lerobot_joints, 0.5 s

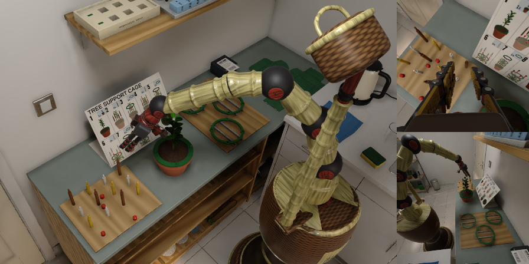R joints -50 22 17 82 -2 28 4, 541 592 270, 34 37 -86, 74 -68 0, 32. Torso joints 228. Camera -411 935 1463, 54 -39 -75, -53 -85 6
{"j1.pos": -49.6, "j2.pos": 22.4, "j3.pos": 17.2, "j4.pos": 81.8, "j5.pos": -2.4, "j6.pos": 27.9, "j7.pos": 4.0, "grip.pos": 24, "t1.pos": 228.4}

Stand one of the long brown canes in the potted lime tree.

{"j1.pos": -49.5, "j2.pos": 22.2, "j3.pos": 17.2, "j4.pos": 81.7, "j5.pos": -2.3, "j6.pos": 28.2, "j7.pos": 3.8, "grip.pos": 24, "t1.pos": 184.5}
